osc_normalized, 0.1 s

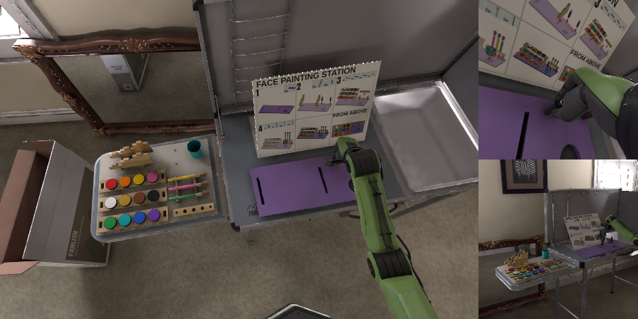R 669 -409 856, 0 0 -100, 78 -63 0, 5, tips 12 32 125, 18 59 125, 6 45 69, -10 42 61. Base. Camera 480 49 1691, 37 -17 -91, -46 -89 -2

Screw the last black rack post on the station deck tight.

[0.000, 0.000, 0.000, 0.000, 0.000, 0.000, 1.00, -0.008, -0.056, 0.010, -0.012, 0.054, 0.016, 0.000, 0.000, 0.000, 0.000, 0.000, 0.000, 0.000, 0.000, 0.000]
